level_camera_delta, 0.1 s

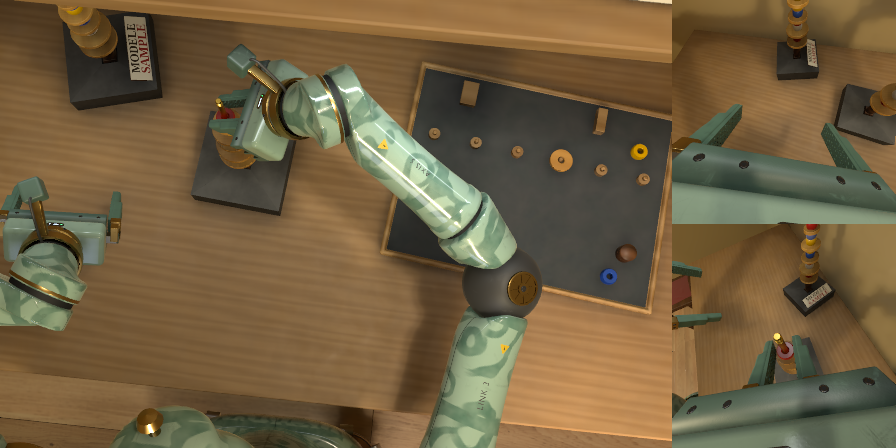R -142 897 319, -68 71 21, 29 -1 96, 24. L -350 936 216, -17 73 66, 97 24 -1, 110. Base. Camera 1154, 0 98 19, 100 0 0

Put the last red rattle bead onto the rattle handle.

R500505501500500500494 L500500500 B500500500
